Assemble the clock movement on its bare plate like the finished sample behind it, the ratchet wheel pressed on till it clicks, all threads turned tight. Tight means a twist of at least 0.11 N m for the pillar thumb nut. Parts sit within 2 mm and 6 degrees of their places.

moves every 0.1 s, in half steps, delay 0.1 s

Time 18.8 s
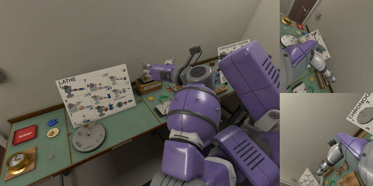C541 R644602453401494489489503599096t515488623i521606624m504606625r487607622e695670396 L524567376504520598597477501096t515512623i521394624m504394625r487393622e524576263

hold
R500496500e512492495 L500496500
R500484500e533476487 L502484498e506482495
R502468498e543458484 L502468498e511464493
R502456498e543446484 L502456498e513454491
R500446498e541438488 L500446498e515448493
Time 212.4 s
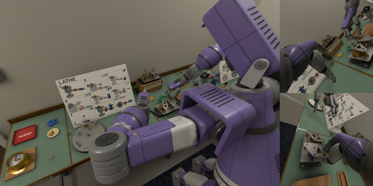C541 R560657421501600501400501494022t515529624i524568626m506564625r490541563e639560436 L512646394497589546492545411096t515512623i524395624m506394625r490460566e487582287

Ri500495499
Ri500494499
Ri500495499
R498500500500500500500i500499500r500500501
Ri500501500
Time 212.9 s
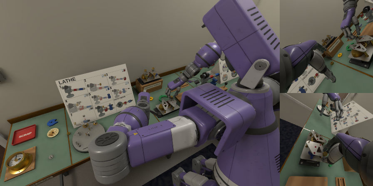C541 R560657421500600500402500482020t515529624i524563625m506564625r490540564e633554433 L512646394497589546492545411096t515512623i524395624m506394625r490460566e487582287

Rr500500501
Rt500504500i500496500m500496500r500500501
Ri500496500
Rt500504500m500496500
Rt500504500i500501500m500496500
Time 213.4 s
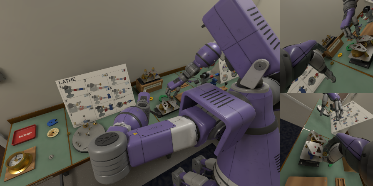C541 R559657421500600500402500482014t515532624i524561625m506561625r490540566e632554433 L512646394497589546492545411096t515512623i524395624m506394625r490460566e487582287

Rt500504500i500501500m500496500
Rt500499500m500496500
Rt500505498i499497499m500498499
Rt501512496i499494498m500496497r500500497
Rm500496497
Rr500500497
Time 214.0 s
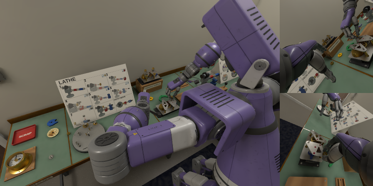C541 R559657421500600500402500482011t515534624i523560625m506559625r490540564e632554433 L512646394497589546492545411096t515512623i524395624m506394625r490460566e487582287

R499502492498504500500r500500497
R500502496500518498500
R502500500500530500500t501512496m500495498r500500497
R500498502500536502500t502513496m500493498r500501497
R500500500500536500500t503514496i499494499m500492497
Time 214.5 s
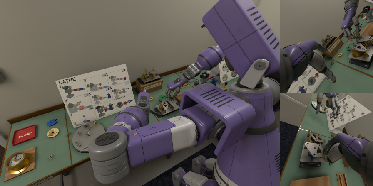C541 R560657421500600500400500497010t514535624i524560624m506560625r490541560e643566438 L512646394497589546492545411096t515512623i524395624m506394625r490460566e487582287

R498500500500534500500t502512496i499495499m500493497r500501497
R498500500500550500500t502509497i499496499m500494497
R500500500500576500500t502512496m499494497r500501498e484548505
R498500500502594500500t502514495i499495498m499493497
R498500500502598502500t502515495i499493498m499492497r500501499e432532500
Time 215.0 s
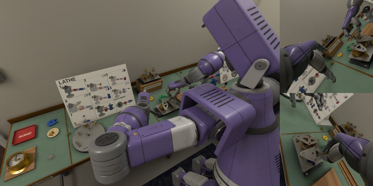C541 R559657421500600499412501548010t515535624i524560625m506559625r490542556e645579441 L512646394497589546491545411096t515512623i524395624m506394625r490460566e487582287

R498500500500598502500
R498500502500598500500m500493497e411526488
R498500502500602498500
R498500502502600498500e411526476
R498500500502600498500e415510472
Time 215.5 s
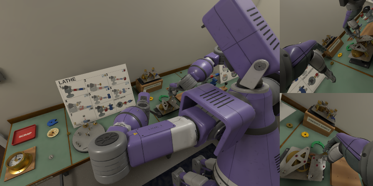C541 R559657421499600499484501599009t515534624i524559625m506558624r490543556e625588439 L512646394497589546492545411096t515512623i524395624m506394625r490460566e487582287

R498500502500600498500e425496471
R498500502500598498500e433478470
R498500502500598498500e439462469
R498498502500576500500e456464476
R500498502500536500500
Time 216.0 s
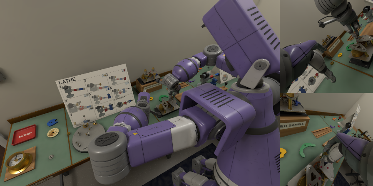C541 R559657421500600500568500574009t515535624i524559625m506559625r490543556e606585431 L512646394497589546492545411096t515512623i524395624m506394625r490460566e487582287

hold
Rt502513496i499496499m500494498
Rt502514495i499495498m500494497
R500500502500498500500t501507498i499498499m500497499
R500500502500496500500t500499500i500499500m500500499
R500500500500476500500i500501500m500501500
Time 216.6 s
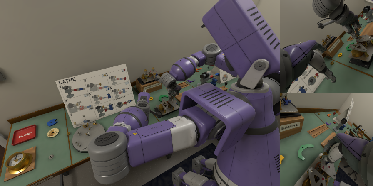C541 R559657421500600500573500569010t515534624i524559625m506559625r490543556e604583430 L512646394497589546492545411096t515512623i524395624m506394625r490460566e487582287

R500500500500446500500t500499500i500502500m500502500
R500500500500428500500t500499500i500503500m500502500e525468512
R502500500500424500500t500497500i500503500m500503500
R502500500500424498500
R502500500500424498500
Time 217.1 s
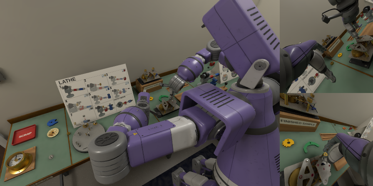C541 R559657421500600500526500597017t515531624i524562625m506562625r490543556e609578432 L512646394497589546492545411096t515512623i524395624m506394625r490460566e487582287

R500500500500444500500i500501500r500500501
R500500498500476500500
Ri500501500m500501500r500499505
R500500500r500497506
Rr500498508
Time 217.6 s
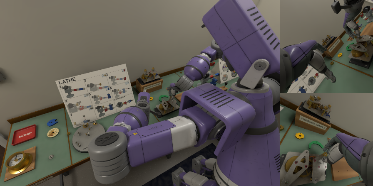C541 R559657421500600501493499600019t515529624i524564625m506564625r490542558e615575435 L512646394497589546492545411096t515512623i524395624m506394625r490460566e487582287

Rt500505500i500496500m501496500r500499506
hold
hold
Rt500499500i500496500m500496500
Ri500496500m500496500
Ri500496500m500501500
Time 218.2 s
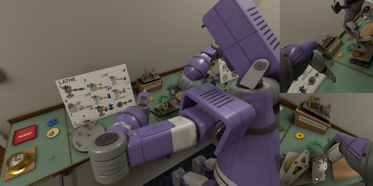C541 R559657421500600501494499600013t515532625i524559625m507560625r490540566e615575435 L512646394497589546492545411096t515512623i524395624m506394625r490460566e487582287

Rt501507498i499500499m499499499
Rt501514496i499498498m499496498r500500498
Rt501514496i499496498r500500497
Rt501510498
R498500502500528502500t501510497i499494498m500495498r500500497
R498500502500570502500t501511497r500500497
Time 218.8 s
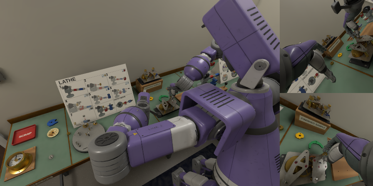C541 R559657421500600500494500600010t515534624i524559625m506559625r490540563e615575435 L512646394497589546492545411096t515512623i524395624m506394625r490460566e487582287

R498500500498598500500t502513496
R498498500500608500500t503515495i499495498m500495497r500501497e454540480
R500498500500578500500t504516495i499494498m500493497
R500500500500538500500r500501497
Ri498494498
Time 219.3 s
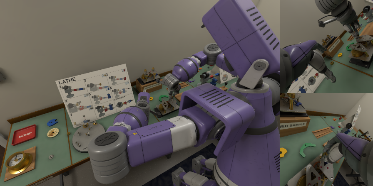C541 R559657421500600500564500577010t514534624i524558624m506559625r490541559e606584431 L512646394497589546492545411096t515512623i524395624m506394625r490460566e487582287

Rt503510497i499496499m500494497r500501498
R500500500500500500500
R500500500502498498500t501505499i500498499m500497499
R500500500504496498500t499500500i500500499m499500500r500499501
R500500500504470500500t500499500i500501500m500501500
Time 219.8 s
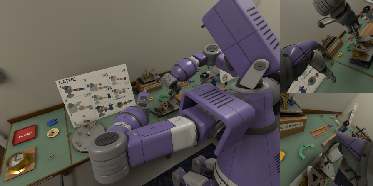C541 R559657421500600501567500574010t514534624i524558625m507559625r490542556e605585430 L512646394497589546492545411096t515512623i524395624m506394625r490460566e487582287

R502502498504430500500t500499500i500502500m500502500e521472510
R502502500504404500500t500498500i500502500m500502500
R504502500506398501500t500497500i500503500m500503500
R504504500504398502500i500502500e569484528
R504504500504396502500t498497500
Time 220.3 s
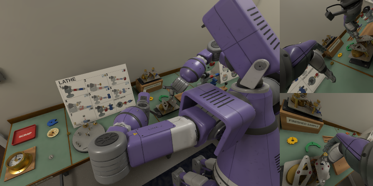C541 R559657421498600505510495599015t515531624i524561624m506562625r490541557e612578434 L512646394497589546492545411096t515512623i524395624m506394625r490460566e487582287

R506504501502398502500
R506504501500396502500e604474519
R504504502500398500500t497497500
R502504504500396500500t497496500
R502504504500396500500
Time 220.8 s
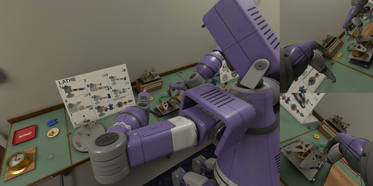C541 R559657421493600502424493565017t515531624i524562624m506564625r490541557e636572439 L512646394497589546492545411096t515512623i524395624m506394625r490460566e487582287

R503504506498396500500e508436483
R501502506498414502500i500501500r500500502
R498498504498448502500t501501501
R496498504500466502500
R498498504500470500500m500501500r500499504e473482490
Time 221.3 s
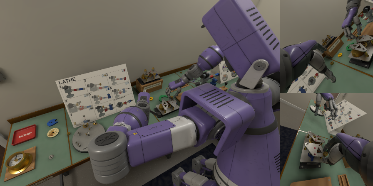C541 R560657421493600496401493491021t513528624i524563624m506564625r490541559e639559436 L512646394497589546492545411096t515512623i524395624m506394625r490460566e487582287

R500500502500472500500t501501500i500501501r500499505
R502502500500472498500t501500500r500499505e490506501
R500502502500472498500i499501501r500500503
R498500502500452500500r500500502
R496500500500422500500e479540512
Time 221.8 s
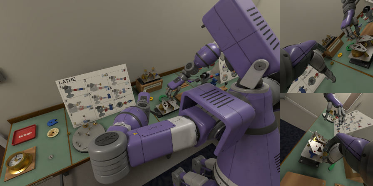C541 R560657422495600495407493464021t515529624i524564626m506565625r490540565e635558435 L512646394497589546492545411096t515512623i524395624m506394625r490460566e487582287

R498500502500430500500
R502502504500466498500
hold
hold
Rt500501500i500499500
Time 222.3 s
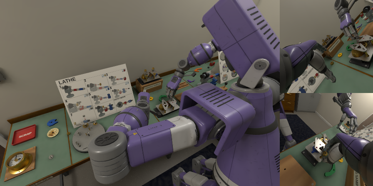C541 R560657422498600493430493428021t515529624i523564626m506565625r490540566e631564437 L512646394497589546492545411096t515512623i524395624m506394625r490460566e487582287

Rt500505500i500494500m500495500
hold
Rt500505500i500493499m500495500
Rt500505500i500498499m500495500
Rt500501500i500497499m500499500
